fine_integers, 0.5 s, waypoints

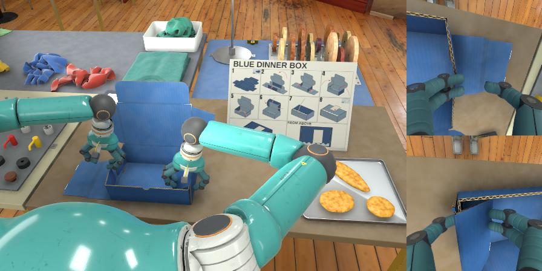R 434 -105 44, 5 21 -98, 0 98 21, 49, tips 0 -36 138, 12 30 132, -12 30 132. L 482 162 75, 1 25 -97, 1 97 25, 31, tips 0 25 129, 12 -23 130, -12 -23 130. Base. Camera -206 -256 805, 75 10 -65, 9 -99 -5
43435,-10454,4355,62,30777,3304,4924,0,-3634,13844,1151,3032,13196,-1152,2968,13232,48224,16189,7548,241,31066,4023,3062,0,2488,12949,1152,-2289,13019,-1152,-2278,13049,0,0,0

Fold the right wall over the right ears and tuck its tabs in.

44116,-11178,2153,-64,29148,2539,3714,0,-2966,12904,1152,2387,12938,-1151,2454,12924,48100,16226,7146,259,31095,4142,3470,0,2420,12971,1151,-2689,13219,-1151,-2708,13184,-1,-11,-2
